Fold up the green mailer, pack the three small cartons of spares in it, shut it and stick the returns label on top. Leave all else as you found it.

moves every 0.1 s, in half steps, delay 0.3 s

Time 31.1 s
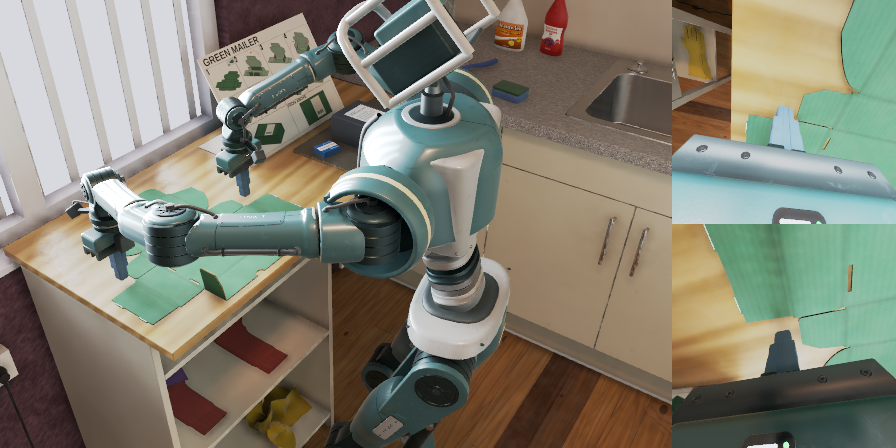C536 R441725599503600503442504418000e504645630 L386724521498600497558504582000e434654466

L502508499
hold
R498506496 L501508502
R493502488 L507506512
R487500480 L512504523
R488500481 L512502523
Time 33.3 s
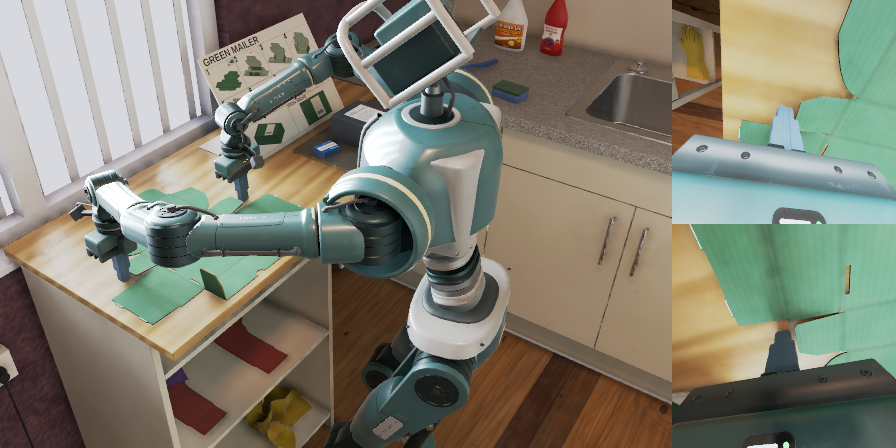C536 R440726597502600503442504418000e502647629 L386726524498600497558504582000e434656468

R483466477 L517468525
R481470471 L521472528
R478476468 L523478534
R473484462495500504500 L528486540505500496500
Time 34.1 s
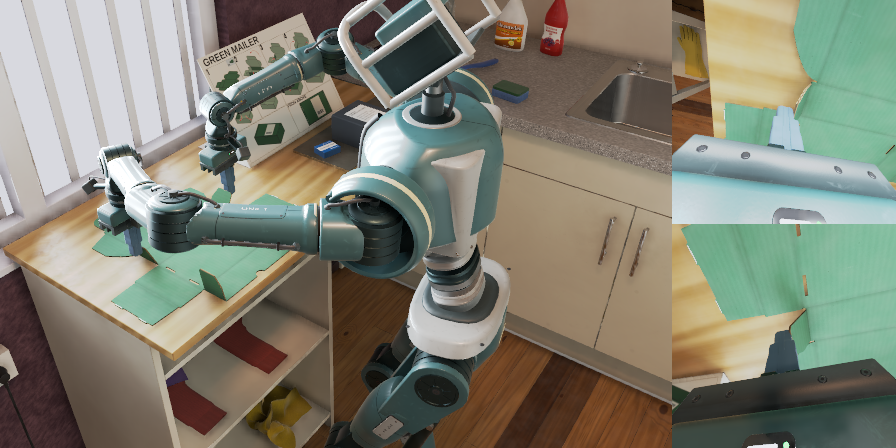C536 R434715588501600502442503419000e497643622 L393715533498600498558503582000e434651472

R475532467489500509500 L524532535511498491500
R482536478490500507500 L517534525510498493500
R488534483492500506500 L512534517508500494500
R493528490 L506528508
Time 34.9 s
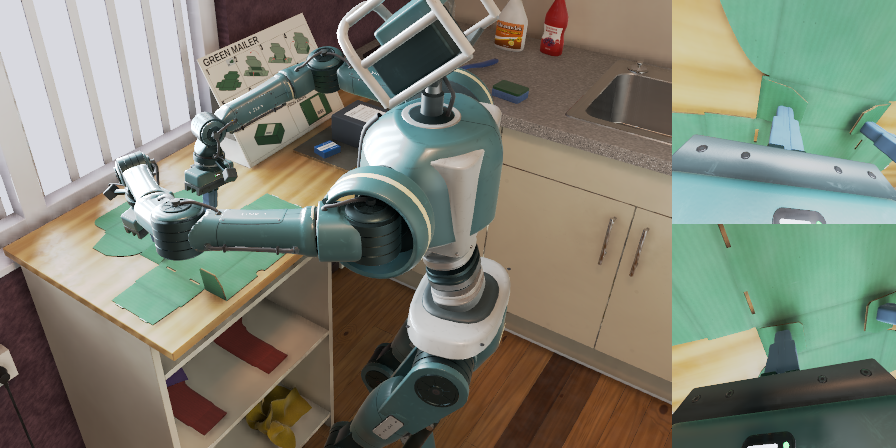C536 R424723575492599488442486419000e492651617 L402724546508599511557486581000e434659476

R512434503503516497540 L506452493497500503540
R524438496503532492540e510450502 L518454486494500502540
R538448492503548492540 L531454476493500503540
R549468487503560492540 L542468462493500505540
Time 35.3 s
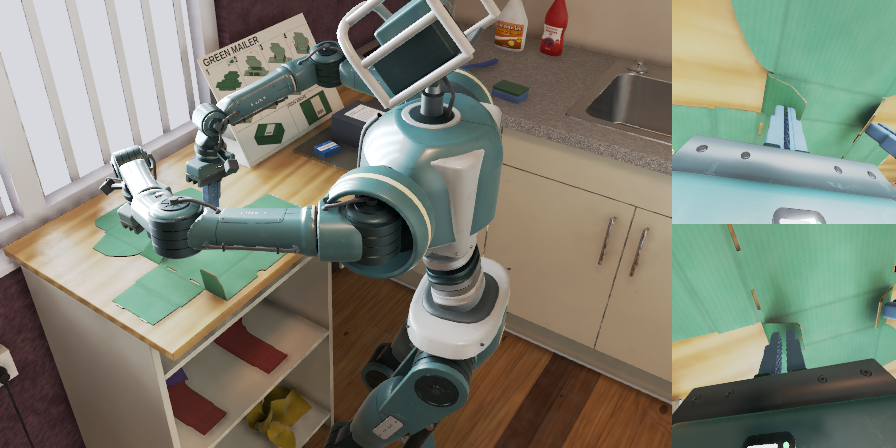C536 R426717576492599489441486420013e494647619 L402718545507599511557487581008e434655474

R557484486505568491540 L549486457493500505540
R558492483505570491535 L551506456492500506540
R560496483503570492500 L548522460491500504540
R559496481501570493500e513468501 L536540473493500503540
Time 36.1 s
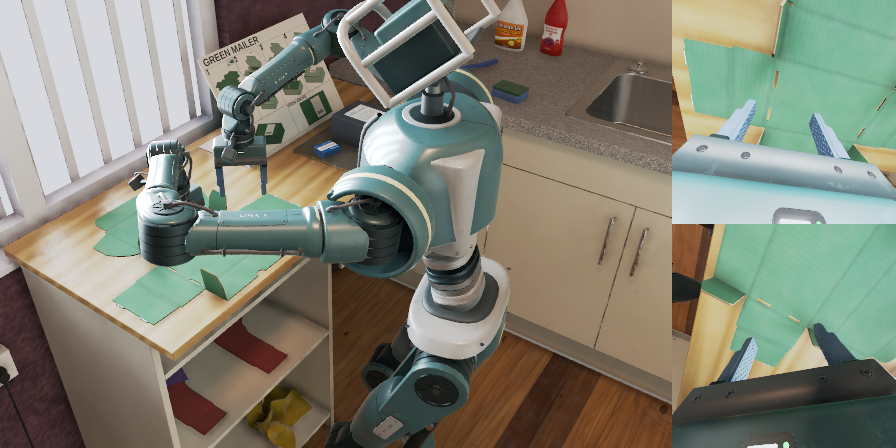C536 R447704571498600499400498495084e500630622 L418714531500600501557499582080e435648459

R556528447500554500500 L500524500
R538544466500532500500 L498522501
R519556483e481516486 L500522500
R507552495e485518491 L499526498
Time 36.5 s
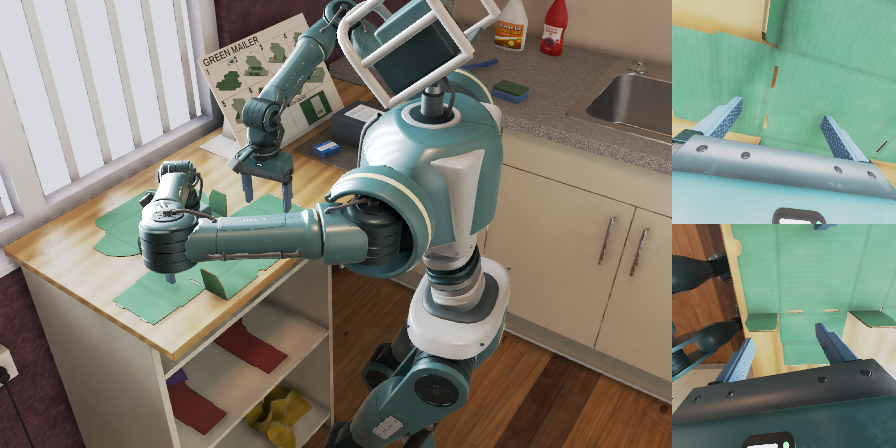C536 R462707560500600500411500545084e500625619 L420724531499600498557502582110e434653460

R500538500 L499530498
R496520502 L499532498
hold
hold
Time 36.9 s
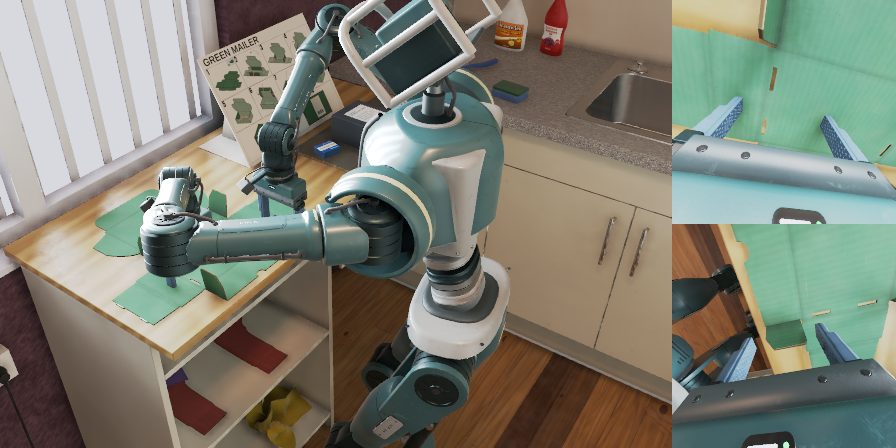C536 R468717556500600500418500558084e496627615 L420726531499600500557501582109e434654460

hold
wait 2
R493500503
hold
hold
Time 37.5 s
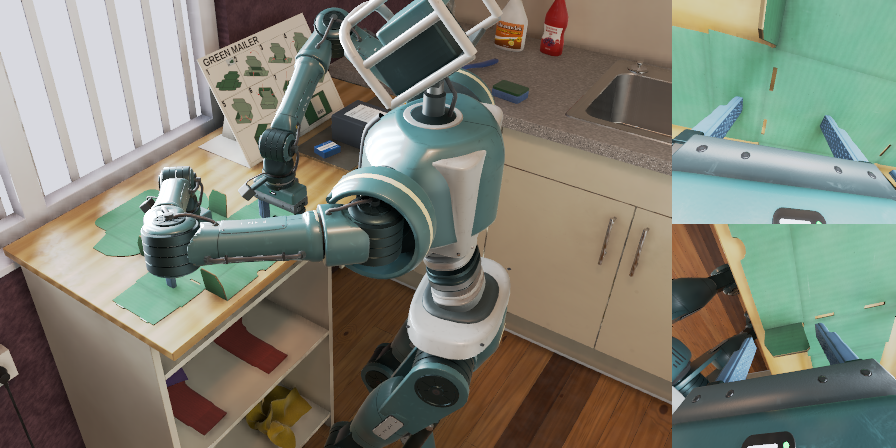C536 R468720556500600500418500557084e496629615 L420726531499600500557501582109e434654460

R496502502
hold
R494502502
R486504508 L499534498
R477504517 L499536498
R475492517
R476480515
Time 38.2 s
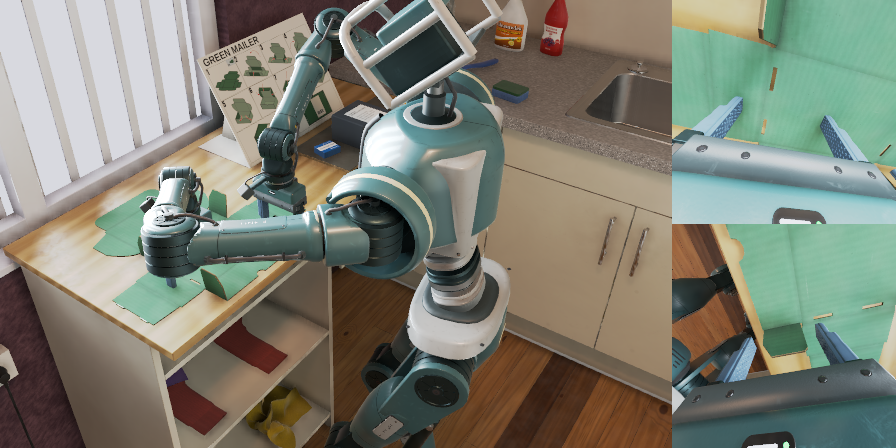C536 R467720556500600500418500557084e496629615 L420726531499600500557501582109e434654460

R469474520
R464474527
R458478529
R454484531
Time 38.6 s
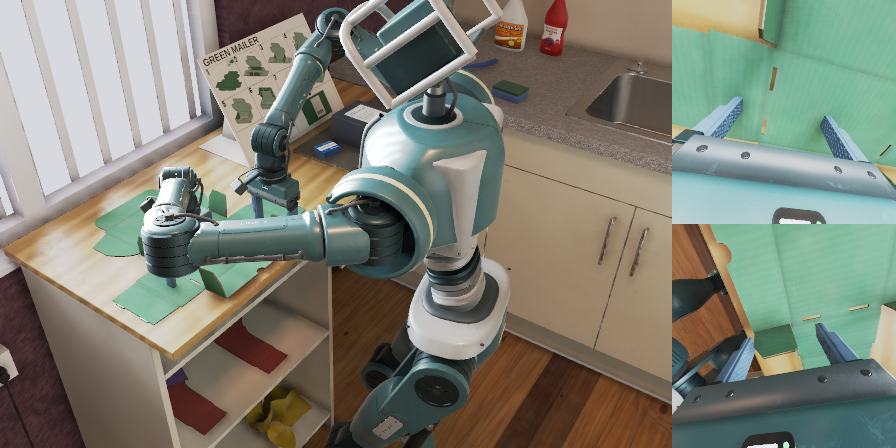C536 R463718558500600500418500557085e497629617 L420726531499600500557501582109e434654460

R453494531
R453504533
R455512533
R459520531
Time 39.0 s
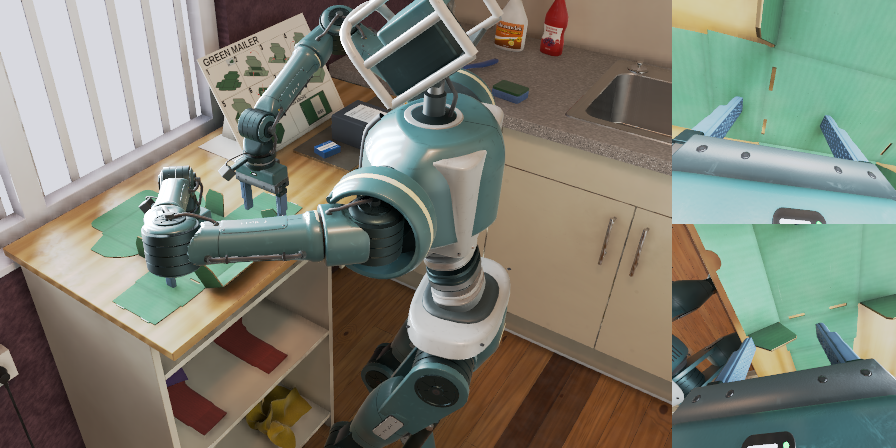C536 R457712563501600499418501557085e498629619 L420726531499600500556501583109e434654460

R469524524
R476522519
R474506520
R467490525
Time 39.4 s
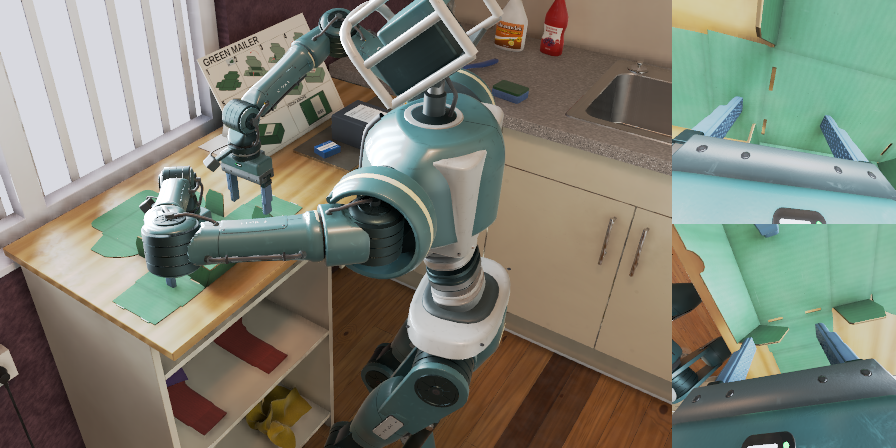C536 R449711569501600499418502557084e498631619 L420726531499600500556501583109e434654460

R448486536
R434494544501500502500e488508488
R433508547
R441522541
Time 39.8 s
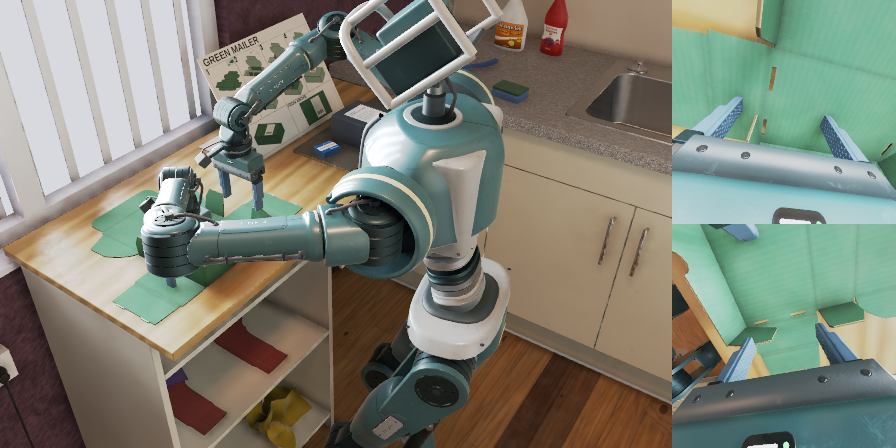C536 R445711572501600499418501558084e497632619 L420726531499600500556501583109e434654460

R461544526
R486558508
R505548496
R516526487500500500512
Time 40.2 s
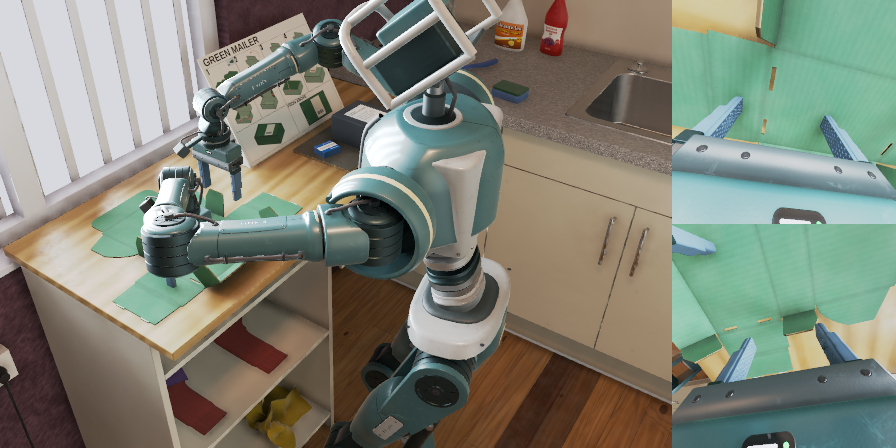C536 R430711582500600500418500558084e494636616 L420726531499600500556501583109e434654460

R525502478498500494500
R534486472493500490520
R540474467489500485500
R542468466488500481500
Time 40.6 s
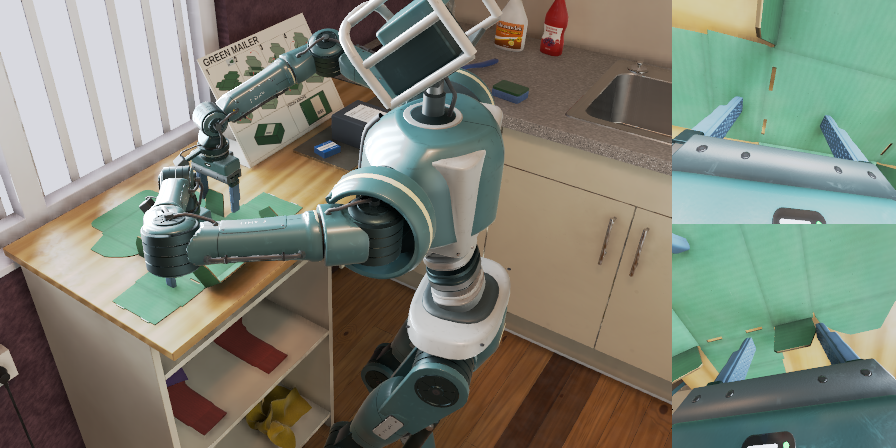C536 R430719582498600501418498558091e493640616 L420726531499600500556501583109e434654460

R545472463487498480500
R546482465487498480500
R546496465489498485500
R545508467e507492506
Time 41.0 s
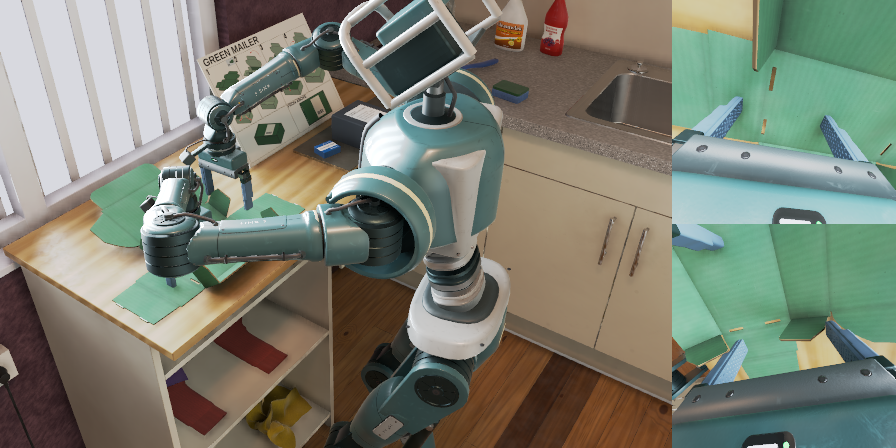C536 R437713578505600496419506558110e495637618 L420726531499600500558501582109e434654460

R539516470
R534522477
R527526482498500494500
R523532483502500499500
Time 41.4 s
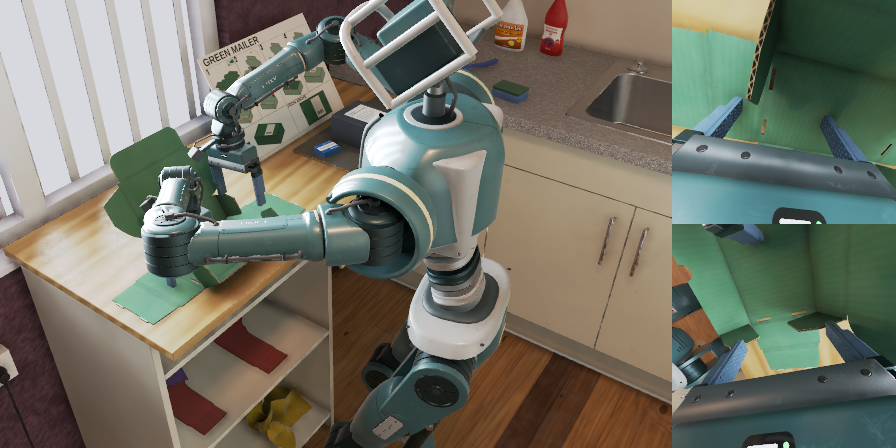C536 R445708571510599492419513557110e497634619 L420726531499600500558501582109e434654460

R515532489503500503500
R506532498506500504490
R495534504503500503500
R488536512501500502479
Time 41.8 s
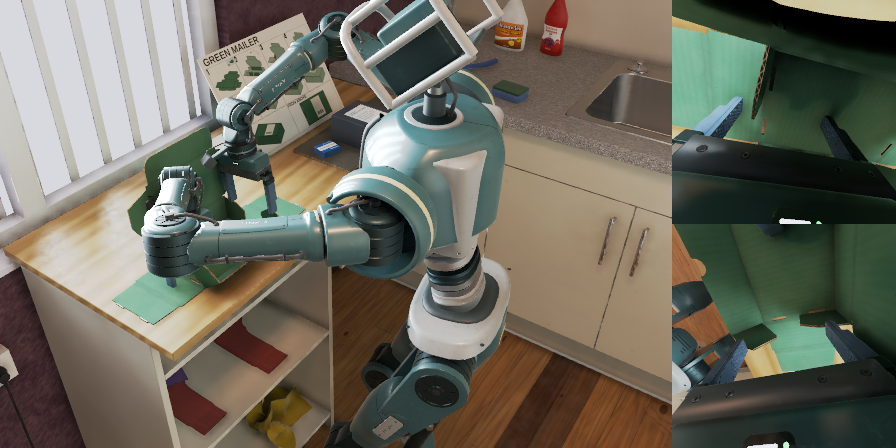C536 R451710567509599492419512557110e498632620 L420726531499600500558501582109e434654460

R483538516503500501500
R481540517503500503483
R482542514
R485542511507502506486
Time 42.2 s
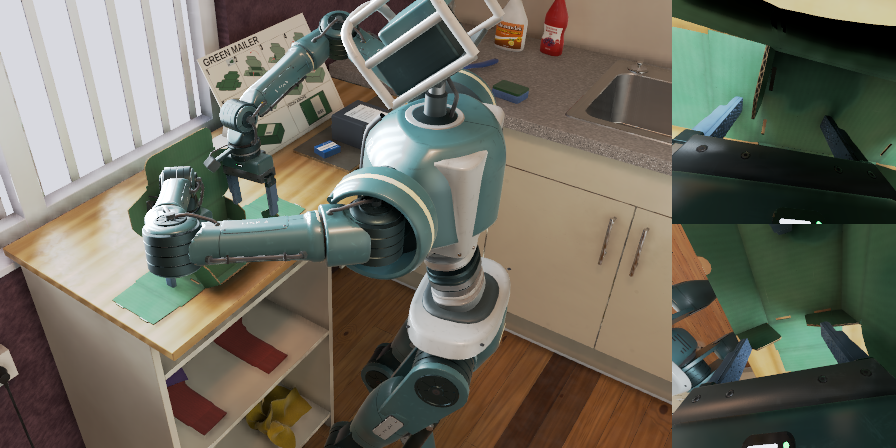C536 R452710566509599493419512557093e498632620 L420726531498600500558501582109e434654460

R488542512508502508500
R489540509507500506492
R491542510507500506500
R491538508505500507494
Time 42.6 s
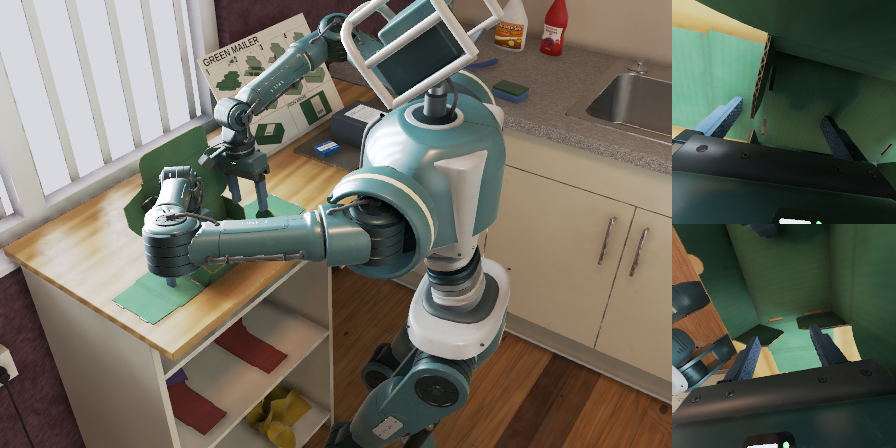C536 R449711568508599493419511557063e497633619 L420726531498600500558501582109e434654460

R492538508504500505500
R494534507503500503500 L498534496
L501518497
L501496497
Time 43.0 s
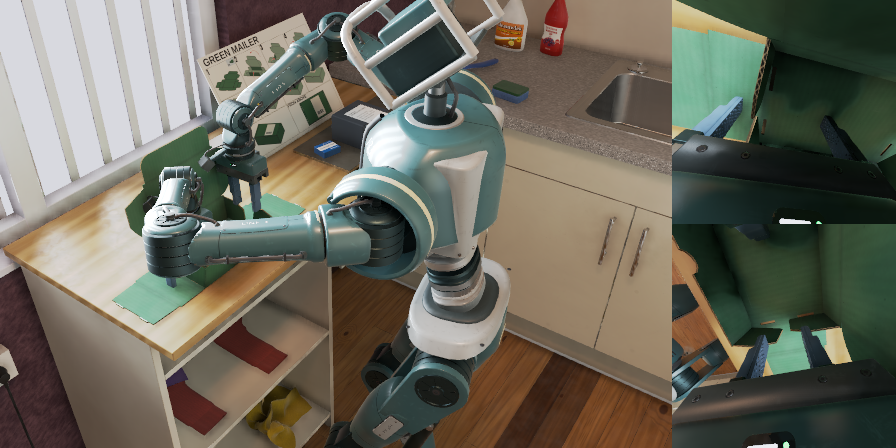C536 R447712569503600497418505558047e497633619 L420726531498600500558501582109e434654460

R500534504501500497500 L499466492e501476493
L492440491e503464486
L489440494e503466488
R500534504 L486450493500500500460
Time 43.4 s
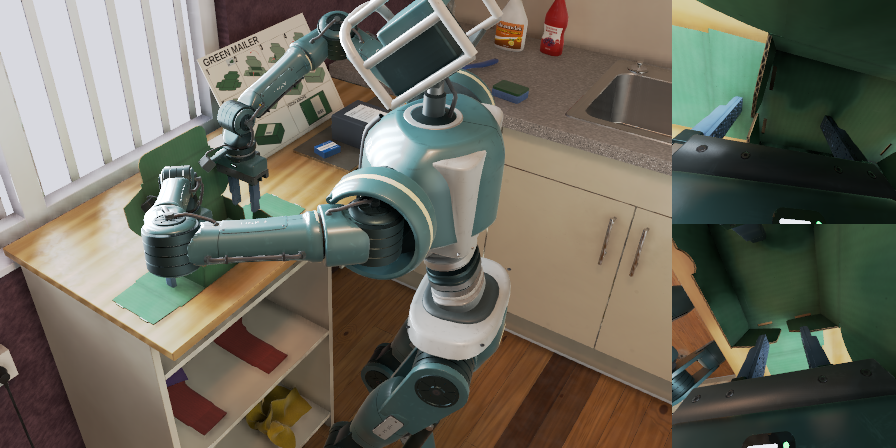C536 R447712570501600498418501558045e497632619 L420726531499600500558501582110e434654460

L474458476500500500460
L460464458499500498460
L452478449499500498460
L446490445500500500460
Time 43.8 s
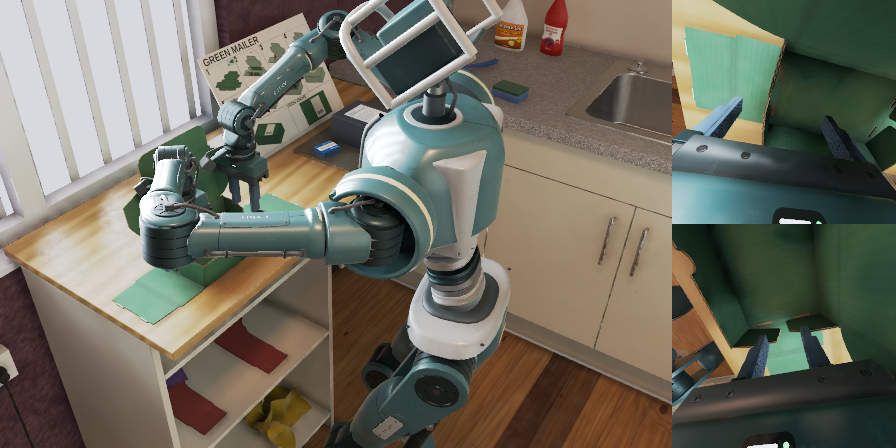C536 R446712570500600499418501558045e497631619 L419713529498600499557502582109e435647457

L444502441498500501460
L445510443498500501460
L445514443498500501460
L443518444498502501460
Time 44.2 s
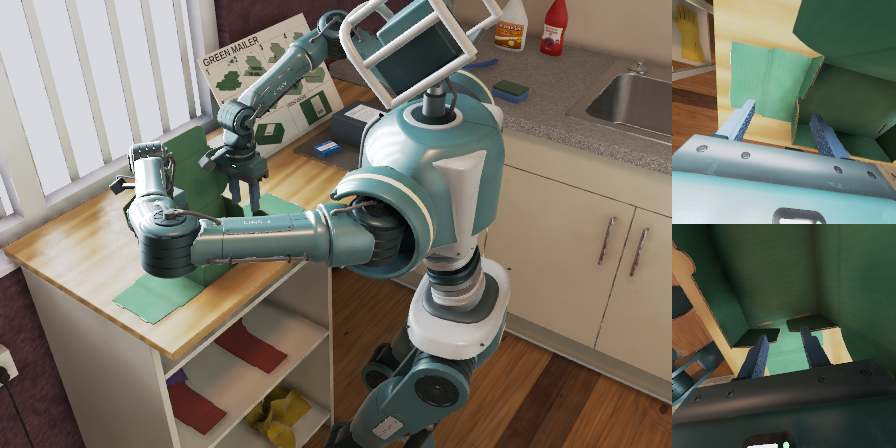C536 R446712570500600499418501558045e497631619 L410707517499600499557501582073e437646449

L446524445498500501460e505504482
L451532452498500501462
L465550469
L484570487
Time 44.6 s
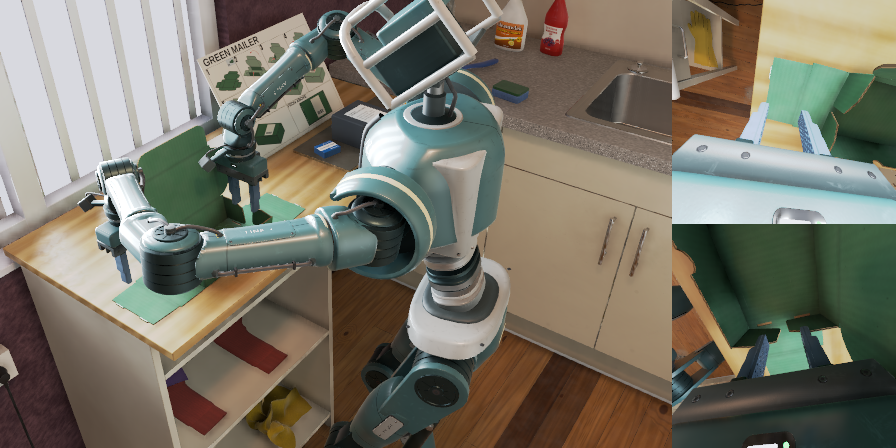C536 R446712570500600499418501558045e497631619 L399708504498600498558503582038e439647442

L493566499
L497554503
L497542503
L497530503
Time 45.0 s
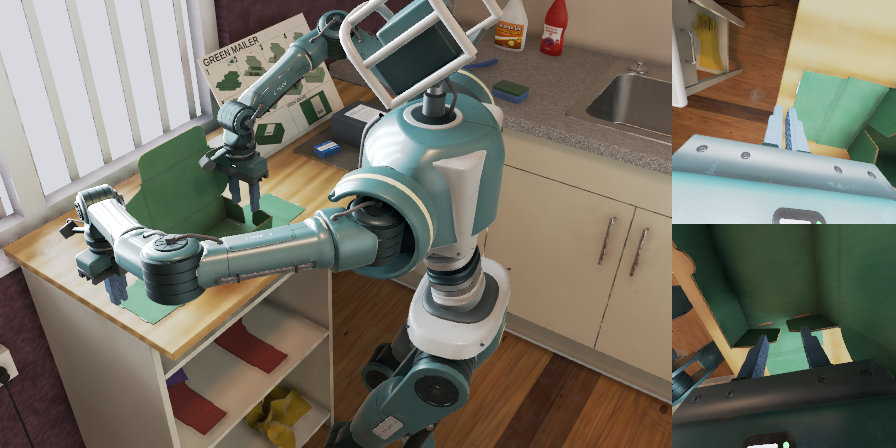C536 R446712570500600499418501558045e497631619 L392719496498600497558503582002e439651441

L497516503
hold
hold
R500536504500500496494 L498508512
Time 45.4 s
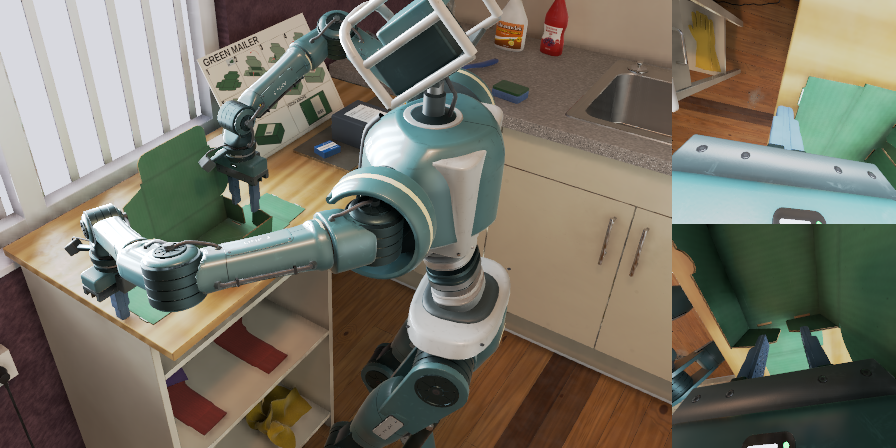C536 R446712570500600499418500558045e497631619 L392727496497600497558504582000e439655442

L500506520
R500534504 L501506522
L502504514
L501500508
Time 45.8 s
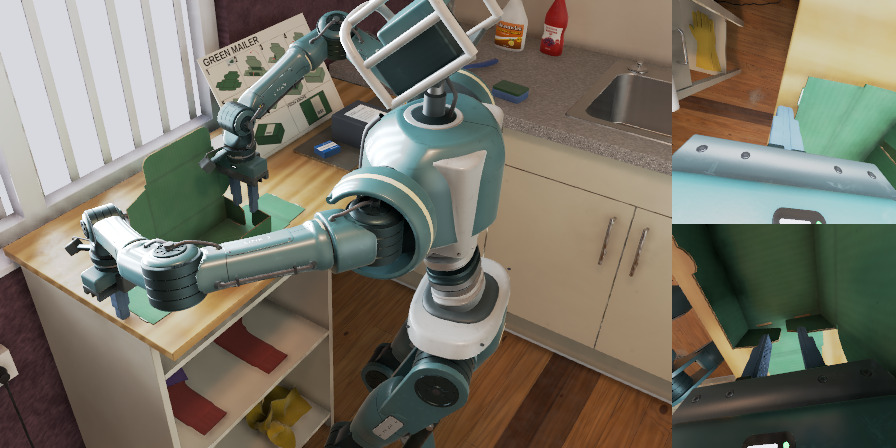C536 R446713570500600499418500557037e497632618 L392727497497600497558504582000e439655442

L501492508
L502480510
L503472512
L507470517
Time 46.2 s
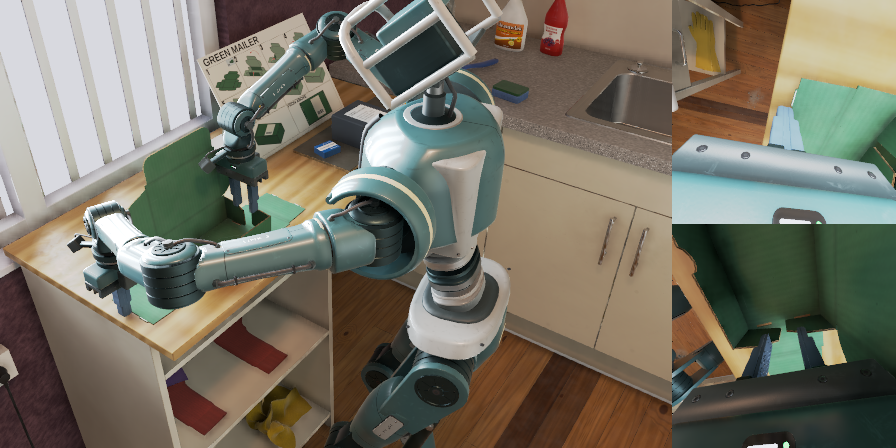C536 R446713570500600499418501557037e497632618 L393726499497600497558504582000e438655443

L509470520501500497500
L510472524
L510480522
L496506502
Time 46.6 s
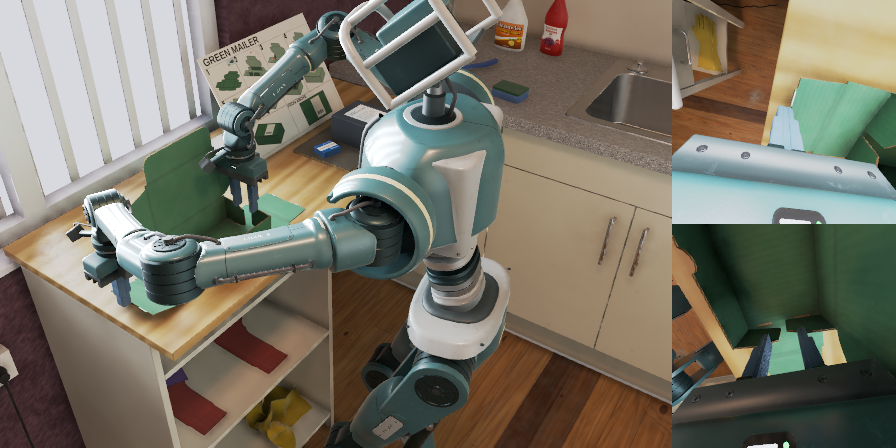C536 R446713570500600499418501557037e497632618 L393720500497600496558505582000e438652443

L481532482
L478552479
L485554487
L498538501503498497500e500508500
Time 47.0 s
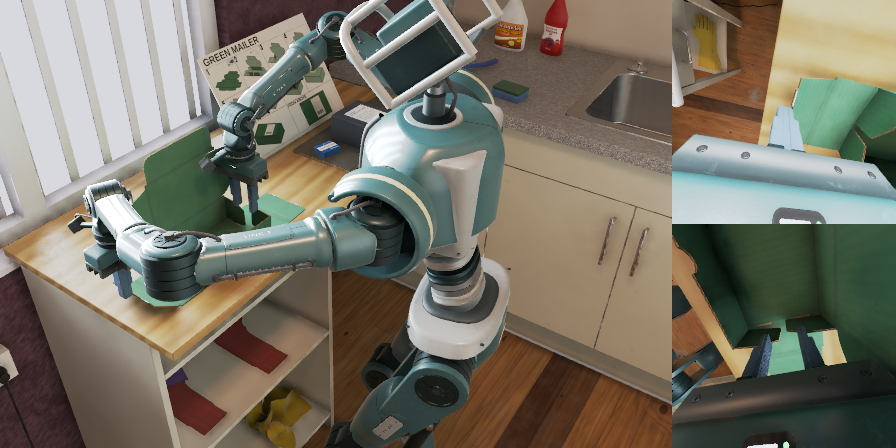C536 R446713570500600499418501557037e497632618 L394718500497600497558504582000e438651443

L504514514507498495500
L504492514
L502480510505500496500
L506470513507500495500
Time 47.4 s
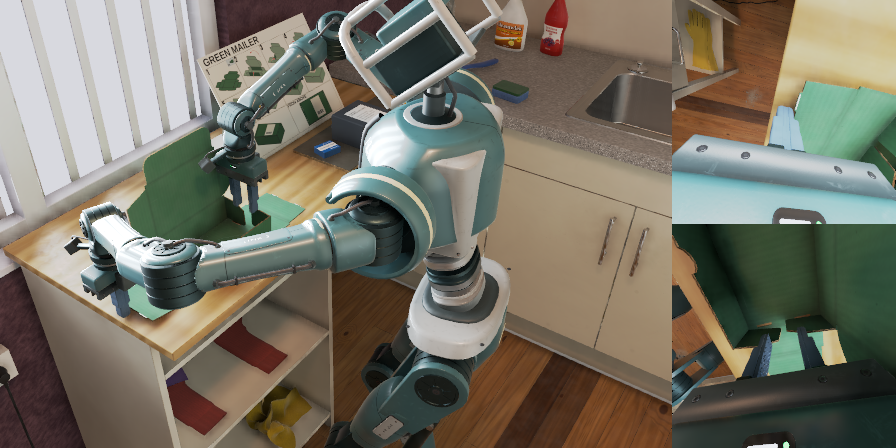C536 R446713570500600499418501557037e497632618 L392727498499600499557502582000e438655443

L507466517507500495500
L512468523508500494500
L516474526508500494500
L517480530508500492500
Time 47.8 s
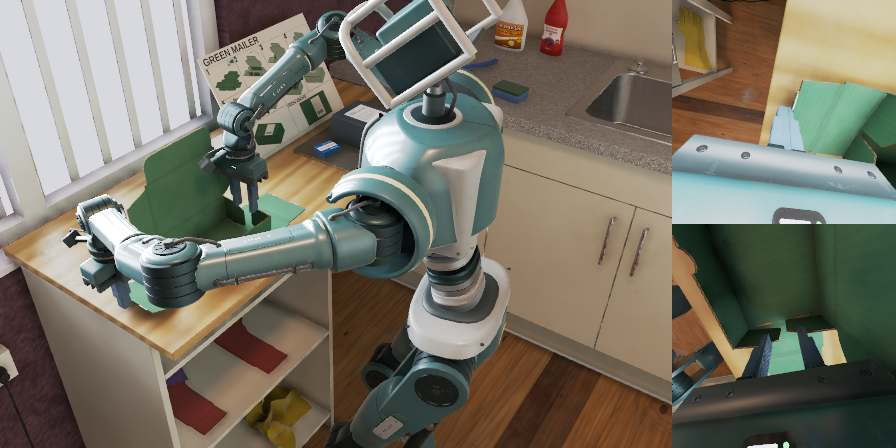C536 R446713569500600499418501557037e497632618 L393721500501600503557497582000e439653442

L517488530508500492540
L513500525509500492540
L510510522511500491540
L508514518511500491533
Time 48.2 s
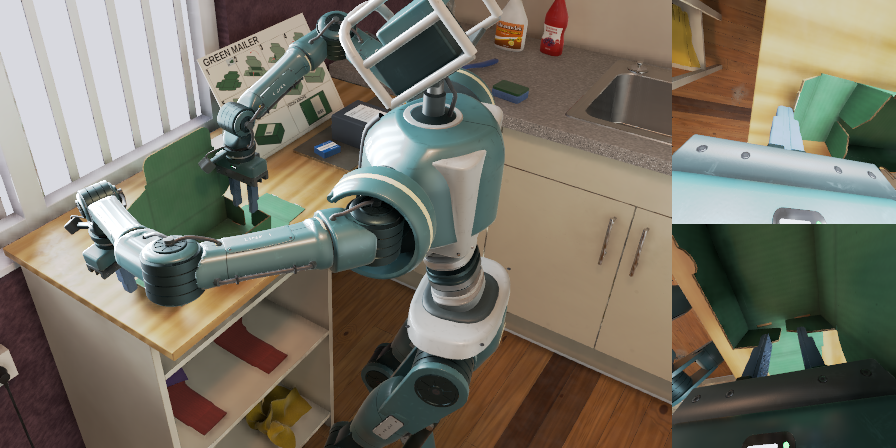C536 R446713569500600499418501557037e497632618 L397715505506599509556490582000e439652442

L506518513509500492500
L499534503507500495500
L491544493
L491524493
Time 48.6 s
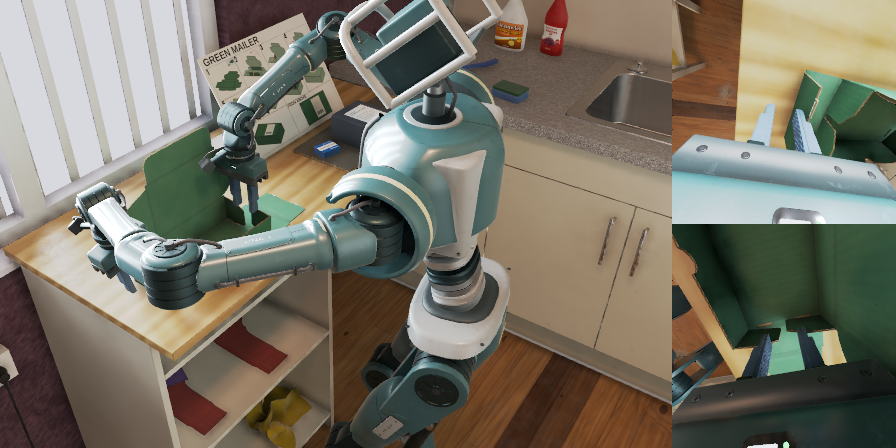C536 R446713569500600499418501557037e497632618 L399717508511598516556480581031e439653442

L496496500
L502476510501500502500
L507466517502500504500
L512464523505498507500
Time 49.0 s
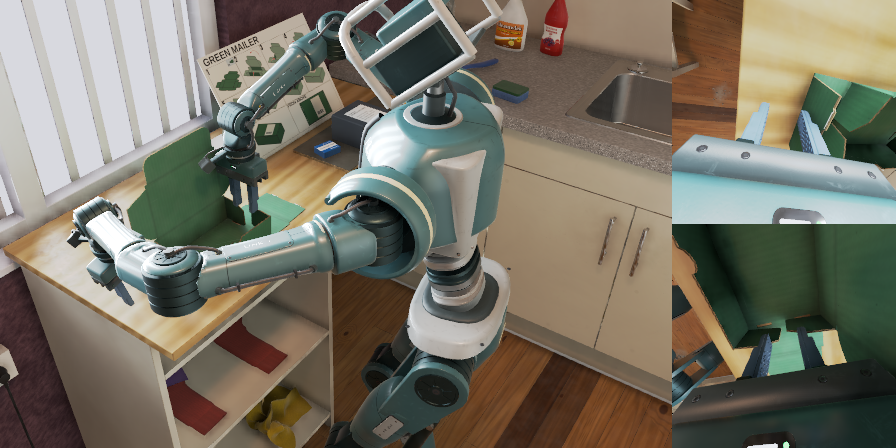C536 R446713569500600499418501557037e497632618 L398721507512597519555478580042e439656441

L517466530509496511500
L520474535511496515500
L522478541512496517500e508482483
L522486545514496518500e508488483
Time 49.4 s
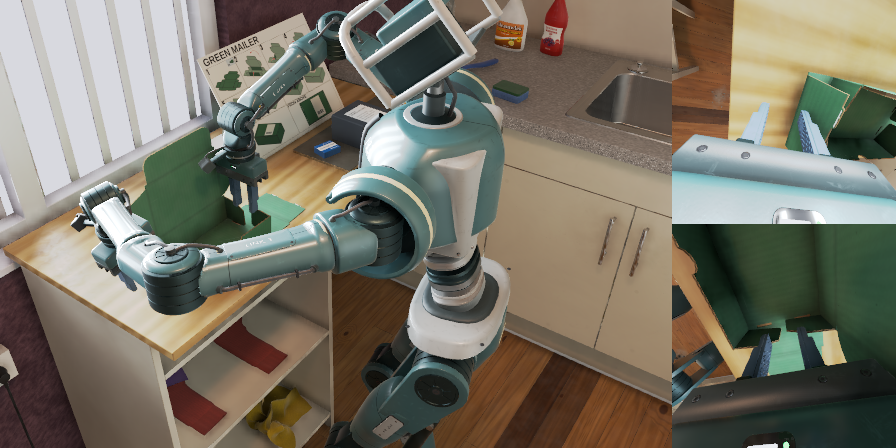C536 R446713569500600499418501557037e497632618 L401714511508597522555478580042e440654439

L521494543515494520500
L517502539515494520500
L511506536515494520500
L510508533512494519500
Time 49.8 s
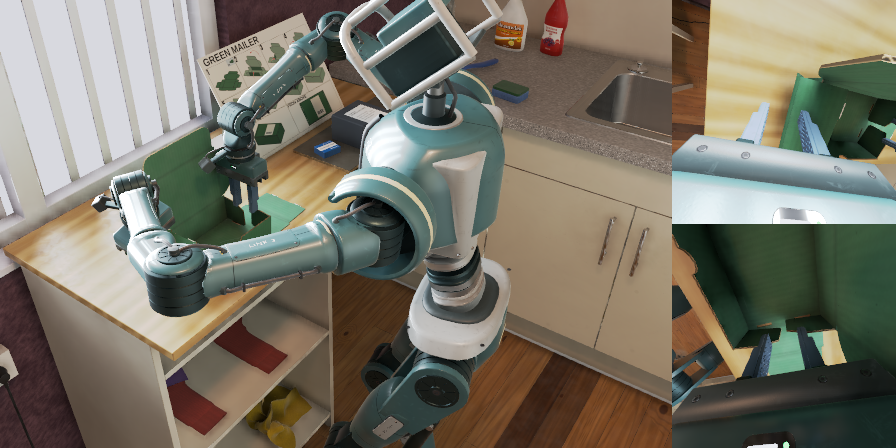C536 R446713569500600499418500557037e497632618 L406709519493595531556478580042e441651435

L510508533509494520500
L510510533504496520500
L508512529501496522500
L501520522499496522500
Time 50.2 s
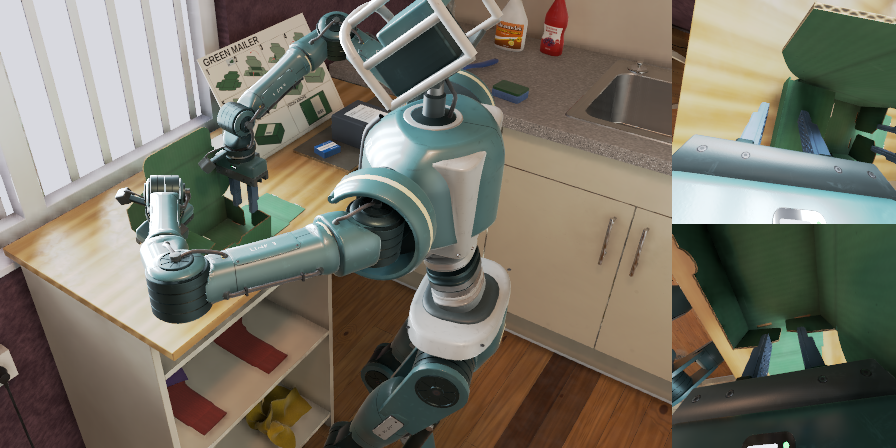C536 R446713569500600499418501557037e497632618 L410709527476588540556479580042e443652433

L496528515498498520500
L489532509496498521500
L483532505495498524500
L480532504497500523500
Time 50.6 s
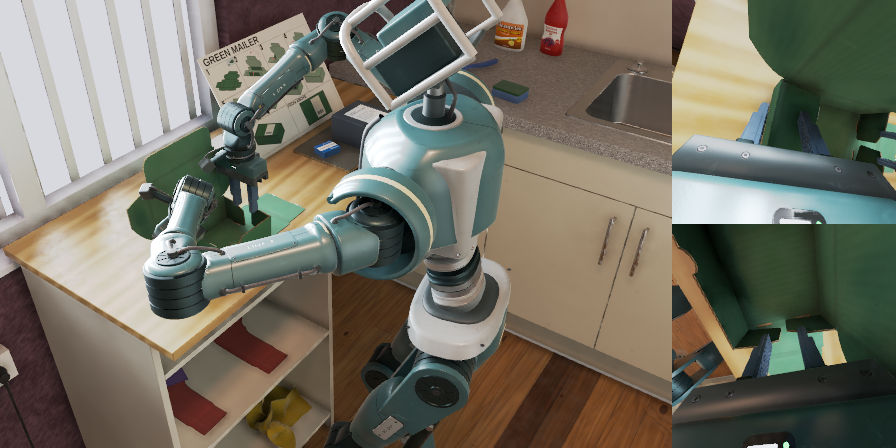C536 R446713569500600499418501557037e497632618 L412711532460582540556488582042e441653436

L483534501500500520500
L487522499500498511500
L491512500
hold
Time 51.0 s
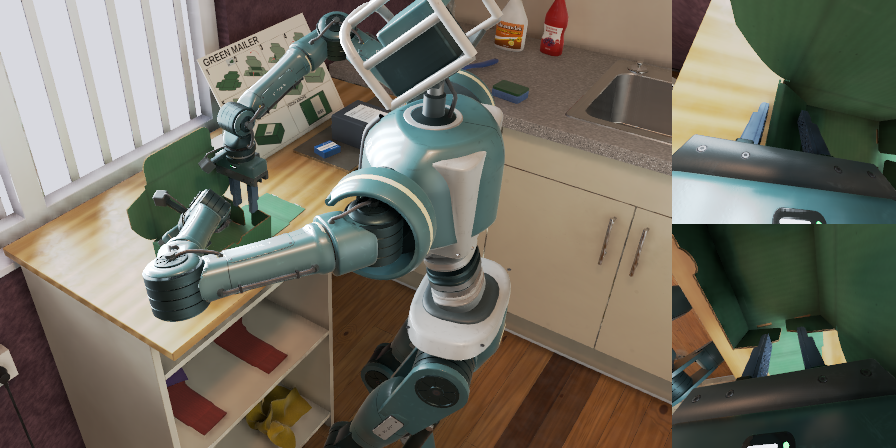C536 R446713569500600499418501557037e497632618 L410717533446575539558498582042e440657439

hold
L492510497500500500467
L491514493
L490516491
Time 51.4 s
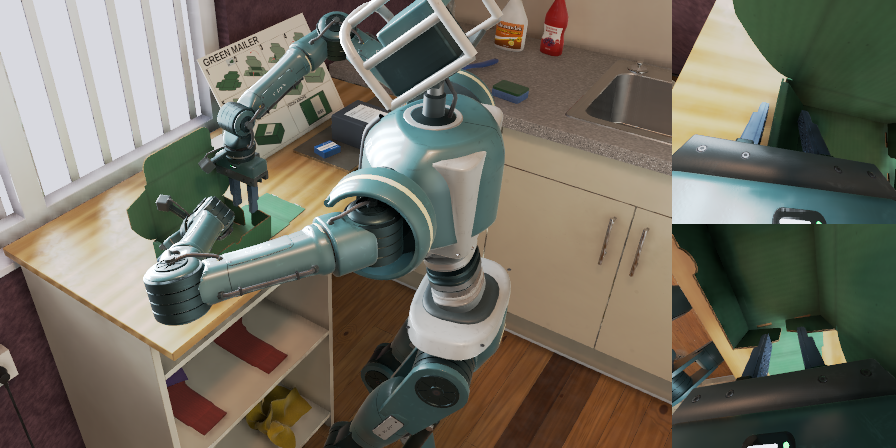C536 R446713569500600499418501557037e497632618 L409718533444573539557500582042e440659440

L488512492
L486512489
hold
L491512493
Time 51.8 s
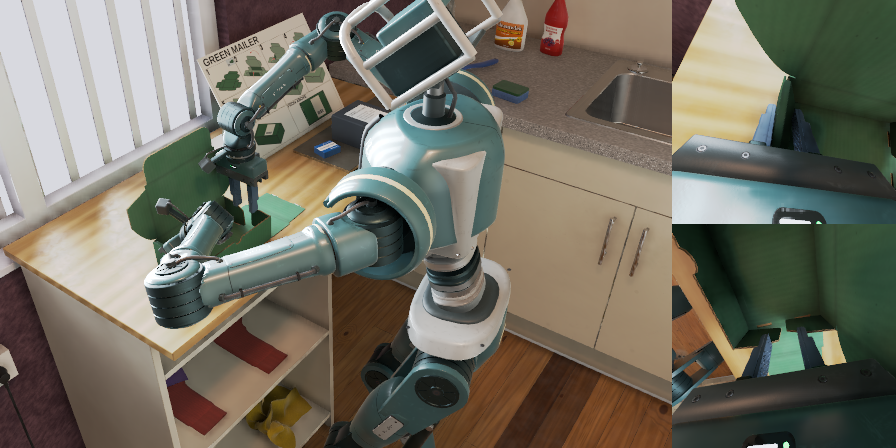C536 R446713569500600499418501557037e497632618 L409720533444572541558499581023e440660439

hold
L491520495
L491532495494498501495
L491544495
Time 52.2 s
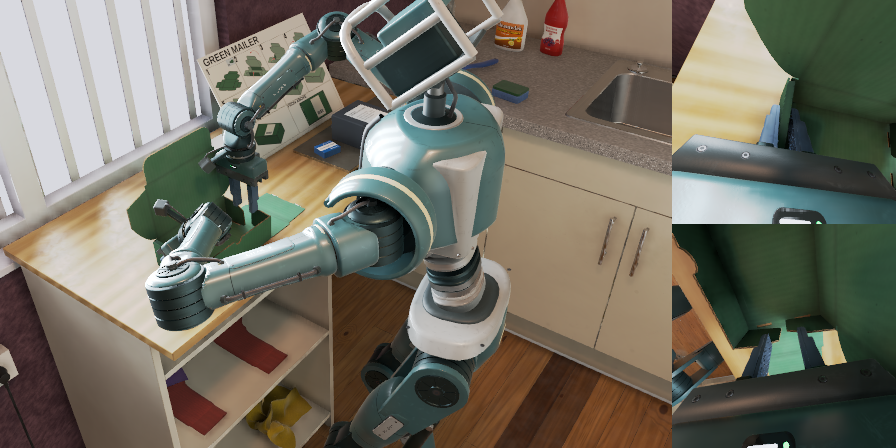C536 R446713569500600499418501557037e497632618 L408719532444572541558498582014e441660437

L491556495
L493554494
L494544496
hold
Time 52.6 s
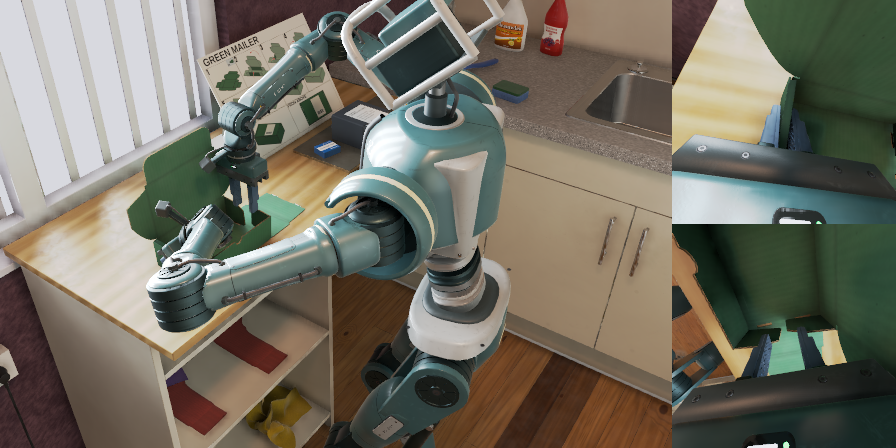C536 R446713569500600499418500557037e497632618 L408721532443571541558500582011e441661438

hold
hold
hold
L492526497
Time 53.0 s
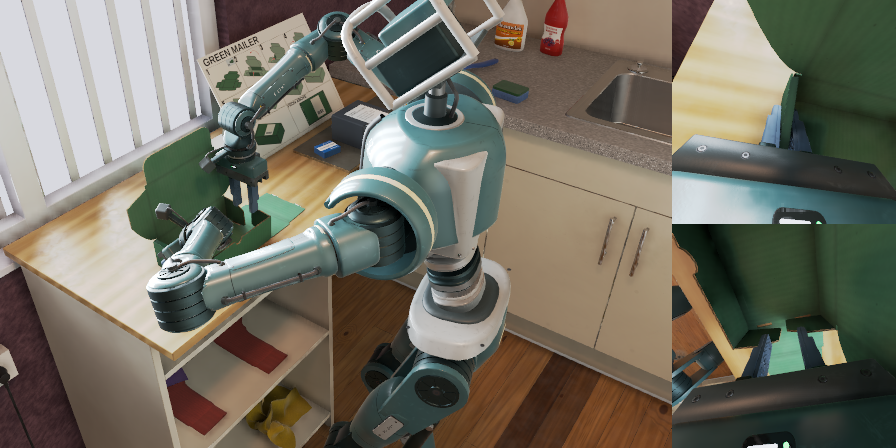C536 R446713569500600499418500557037e497632618 L408722532443572540558500582011e441661438

L492514497
L492504497
L493496499
L493494499
hold
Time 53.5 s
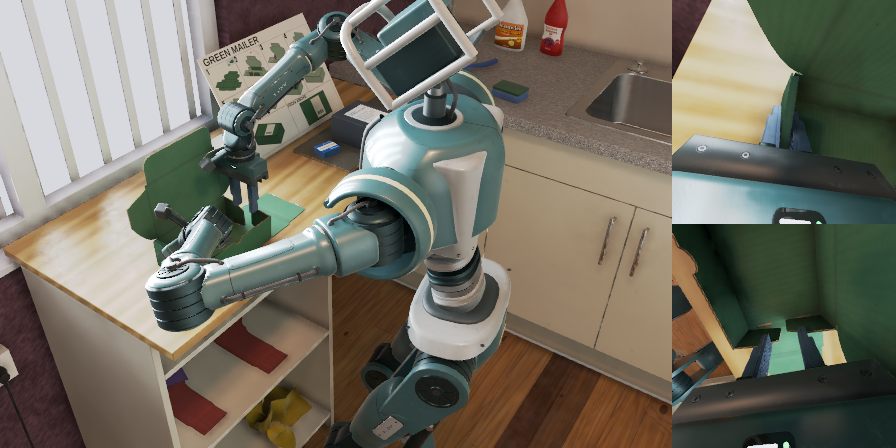C536 R446713569500600499418500557037e497632618 L408722532444573540558500582010e440661438

L493502499
L493508499
L493514499
L493520499e500502500
